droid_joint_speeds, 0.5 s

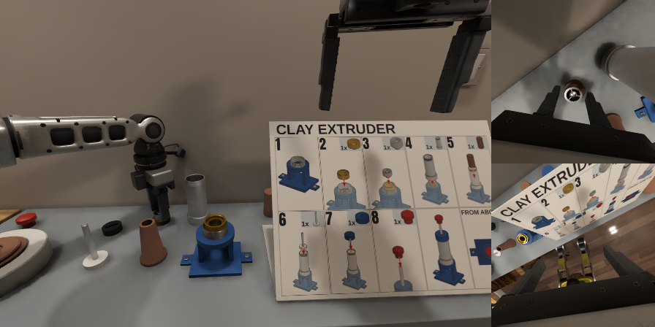R joints 156 9 -130 65 -24 105 -140, 395 -83 308, 0 0 -100, 0 -100 0, 110. L joints 120 47 -122 79 111 -86 -7, 510 325 32, 0 0 -100, -53 -85 0, 48. Torso joints 225. Base. Head 12 20. Camera 131 19 319, 92 20 -35, 21 -98 0

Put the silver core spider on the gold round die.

[0.00, 0.00, 0.00, 0.00, 0.00, 0.00, 0.00, 0.00, 0.04, -0.01, 0.03, -0.03, 0.02, -0.07, -0.01, 1.00, 0.000, 0.000, 0.000, 0.000, 0.00, 0.00]
